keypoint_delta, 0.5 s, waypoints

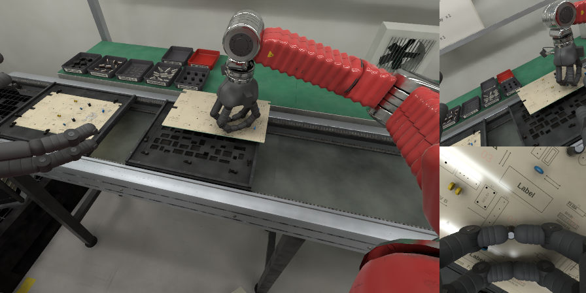R 39 414 454, -3 100 4, 92 1 39, 3, tips 18 -10 130, 18 9 130, -18 6 129, -18 -6 129. L -232 184 241, 46 7 88, 79 41 -45, 126, tips 18 74 147, 18 -74 147, -18 -74 147, -18 74 147. Camera 451, 0 74 68, 100 0 0

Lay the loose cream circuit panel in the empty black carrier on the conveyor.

R454524458504499502495500498t500505496i500491495m500492496r500507496 L500500500
